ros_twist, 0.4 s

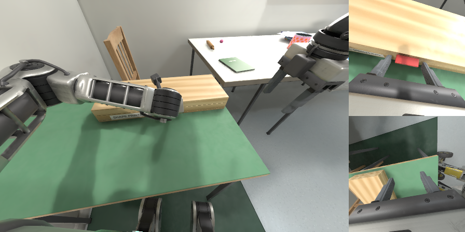R 395 -264 183, 8 7 -99, -97 -22 -9, 69. L 461 69 61, 68 15 -72, 22 -98 0, 80. Base. Head 4 47. Camera 120 6 385, 68 5 -73, 7 -100 0

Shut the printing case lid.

right_twist: {linear: {x: 0.000, y: 0.000, z: 0.000}, angular: {x: 0.00, y: 0.00, z: 0.00}}
right_gripper: {position: 0.069}
left_twist: {linear: {x: -0.055, y: -0.007, z: 0.064}, angular: {x: 0.00, y: 0.02, z: 0.00}}
left_gripper: {position: 0.080}
cmd_vel: {linear: {x: 0.000, y: 0.000}, angular: {z: 0.000}}
head: {pan: 0.00, tilt: 0.00}
